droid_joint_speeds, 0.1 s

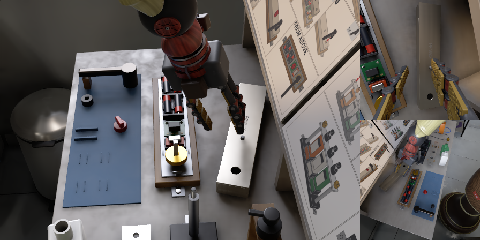R joints 26 19 49 75 14 17 99, 645 -281 71, 33 -9 -94, 62 -73 29, 48. Torso joints 259. Camera 219 -725 707, 42 55 -72, 79 -62 -2

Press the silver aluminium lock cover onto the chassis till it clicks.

[0.07, 0.03, 0.07, -0.11, 0.28, 0.00, -0.27, 0.44, 0.000]
